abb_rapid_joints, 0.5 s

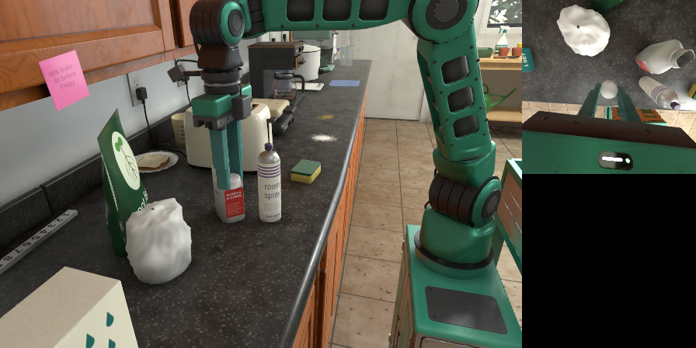R joints -50 20 -38 80 -62 76 -97, 731 228 183, -1 1 -100, -13 -99 -1, 38. Camera 480 795 486, 29 -85 -43, -95 -30 -4
MoveAbsJ [-50.1,19.5,-37.6,80.4,-61.7,76.2,-97.5], vmax, fine, tool0;
g_MoveTo 38.5;

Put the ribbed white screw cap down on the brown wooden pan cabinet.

MoveAbsJ [-67.4,24.5,-54.3,97.0,-43.0,60.1,-117.8], vmax, fine, tool0;
g_MoveTo 28.5;
